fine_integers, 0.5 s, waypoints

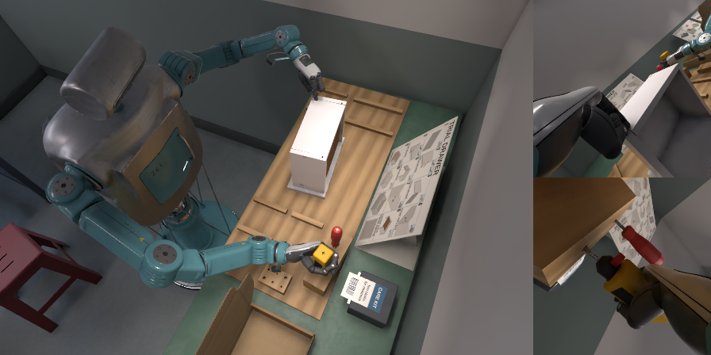R 732 -81 183, 93 -36 3, 36 92 13, 0, tips 18 54 99, 24 49 111, 5 42 99. L 453 432 250, 37 -26 -89, -81 38 -45, 0, tips 21 -44 80, 17 -51 125, 6 -44 75. Base. Camera 795 -370 1172, -32 42 -85, 88 46 -11
73244,-8073,18265,3854,14950,-1910,0,1820,5386,9898,2401,4948,11141,491,4159,9914,45290,43245,24991,-15247,24586,-6392,0,2081,-4410,8019,1669,-5073,12542,580,-4367,7457,0,0,0

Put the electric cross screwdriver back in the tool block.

73363,-8019,18233,3860,15072,-1948,0,1799,3993,10976,2725,6193,11751,403,5713,10974,45177,43333,26638,-15392,24636,-6319,0,2092,-4435,8031,1679,-4657,12421,578,-4342,7466,-31,71,2
